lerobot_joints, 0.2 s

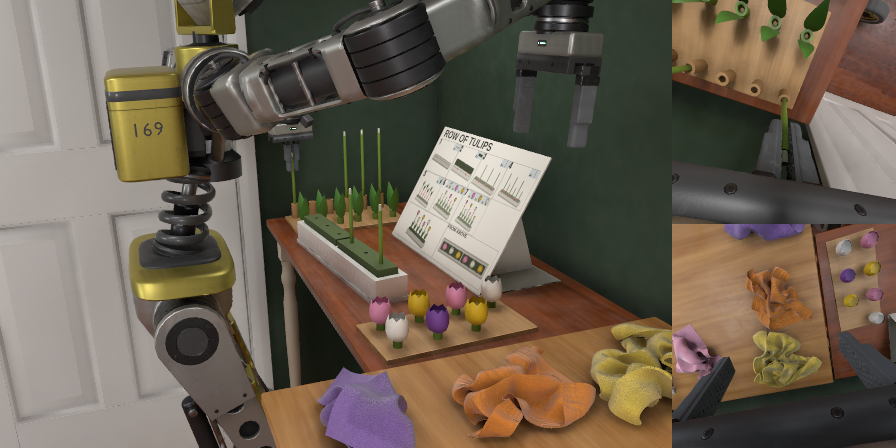R joints 119 65 -99 87 -77 112 -157, 418 -400 393, -8 0 -100, 0 100 0, 110. L joints 89 98 -104 89 -90 75 -92, 302 582 155, 0 0 -100, -99 -11 0, 7. Torso joints 448. Base. Camera -81 -1122 546, 27 91 -31, 96 -29 -4
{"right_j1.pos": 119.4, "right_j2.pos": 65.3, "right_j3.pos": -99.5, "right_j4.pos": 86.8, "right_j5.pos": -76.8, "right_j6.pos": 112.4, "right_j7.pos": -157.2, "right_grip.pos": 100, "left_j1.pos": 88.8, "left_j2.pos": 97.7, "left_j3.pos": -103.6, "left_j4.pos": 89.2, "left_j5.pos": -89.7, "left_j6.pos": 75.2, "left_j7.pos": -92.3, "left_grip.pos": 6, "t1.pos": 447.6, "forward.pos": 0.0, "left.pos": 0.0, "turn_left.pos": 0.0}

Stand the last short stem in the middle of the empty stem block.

{"right_j1.pos": 119.4, "right_j2.pos": 65.3, "right_j3.pos": -99.5, "right_j4.pos": 86.8, "right_j5.pos": -76.8, "right_j6.pos": 112.4, "right_j7.pos": -157.2, "right_grip.pos": 100, "left_j1.pos": 90.5, "left_j2.pos": 99.1, "left_j3.pos": -98.4, "left_j4.pos": 90.9, "left_j5.pos": -90.3, "left_j6.pos": 82.2, "left_j7.pos": -91.4, "left_grip.pos": 0, "t1.pos": 447.6, "forward.pos": -0.2, "left.pos": 0.0, "turn_left.pos": 0.0}
